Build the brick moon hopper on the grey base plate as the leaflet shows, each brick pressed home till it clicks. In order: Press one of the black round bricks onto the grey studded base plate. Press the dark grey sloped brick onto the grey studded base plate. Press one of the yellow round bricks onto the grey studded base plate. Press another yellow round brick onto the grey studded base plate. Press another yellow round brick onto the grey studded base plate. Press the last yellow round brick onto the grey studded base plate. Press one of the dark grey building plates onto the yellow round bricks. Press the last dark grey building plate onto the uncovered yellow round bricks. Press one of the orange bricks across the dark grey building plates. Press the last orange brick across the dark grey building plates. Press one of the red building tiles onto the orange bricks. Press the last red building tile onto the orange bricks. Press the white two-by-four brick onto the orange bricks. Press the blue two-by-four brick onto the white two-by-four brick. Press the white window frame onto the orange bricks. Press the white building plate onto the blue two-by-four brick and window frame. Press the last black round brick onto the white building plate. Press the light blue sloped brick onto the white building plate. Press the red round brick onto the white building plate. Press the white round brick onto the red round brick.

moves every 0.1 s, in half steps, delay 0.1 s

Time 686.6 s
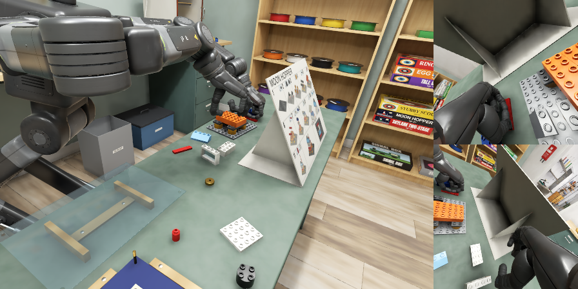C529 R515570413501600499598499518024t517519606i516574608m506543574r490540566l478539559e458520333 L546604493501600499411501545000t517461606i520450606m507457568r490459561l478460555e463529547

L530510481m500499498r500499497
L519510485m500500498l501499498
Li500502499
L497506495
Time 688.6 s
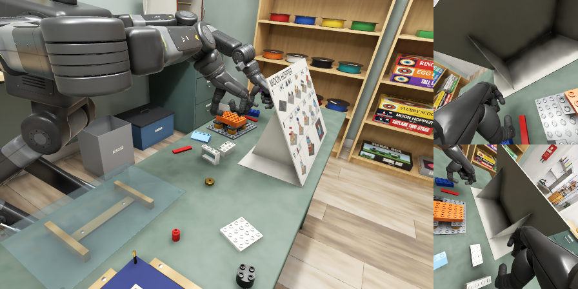C529 R515570413501600499598500518024t517519606i516574608m506543574r490540566l478539559e458520333 L552589490500600499406500533014t518473607i517432607m506456574r490460566l478461559e466522542

L496488497502436500500
L495498497500432500500
L495500497500432500500
L495502497500432500500
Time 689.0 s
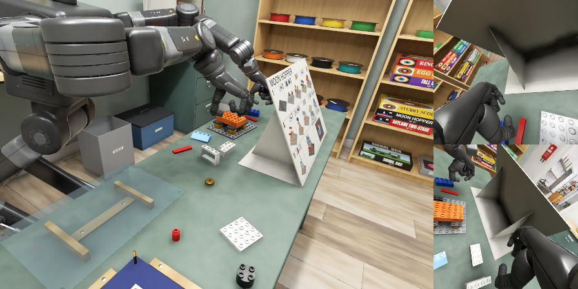C529 R515570413501600499598500518024t517519606i516574608m506543574r490540566l478539559e458520333 L552587490500600500401500490014t518473607i517432607m506456574r490460566l478461559e468516538

L495502497500432500500e527504448
L495500497500434500500
L496500497502436500500
L496502497502444500500
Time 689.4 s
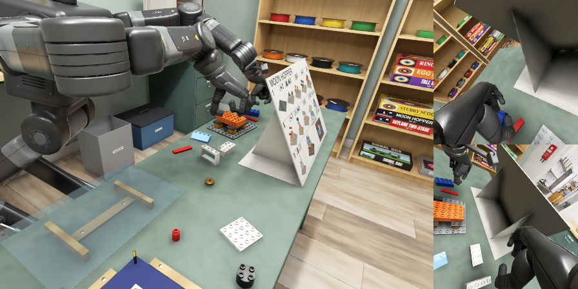C529 R515570413501600499598500518024t517519606i516574608m506543574r490540566l478539559e458520333 L552587490500600500416500446014t518473607i517432607m506456574r490460566l478461559e472515529

L495504497500458500500
L496508499500476500500
L496516499500488500500e507516483
L496520497e507516487
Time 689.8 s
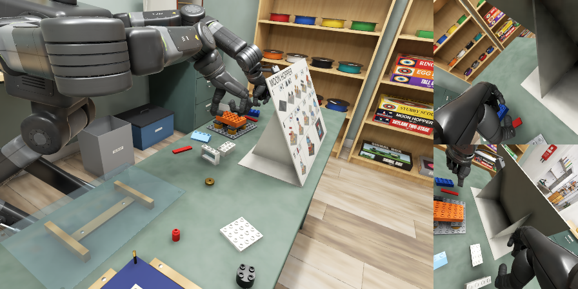C529 R515570413501600499598499518024t517519606i516574608m506543574r490540566l478539559e458520333 L551588490500600500433500426014t518473607i517432607m506456574r490460566l478461559e475517521

L496516497e506516491
L498510498
L498504500
hold
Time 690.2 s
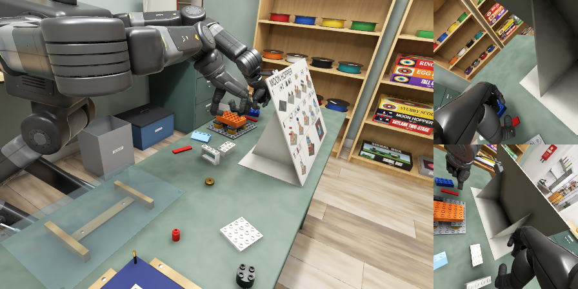C529 R515570413501600499598499518024t517519606i516574608m506543574r490540566l478539559e458520333 L551591490500600500433500426014t518473607i517432607m506456574r490460566l478461559e476518520

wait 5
L496492497t500495500i501505500
L496484497500502500500
L494464499500510500500i500505500
L492452500500520500500t500498500i500505500
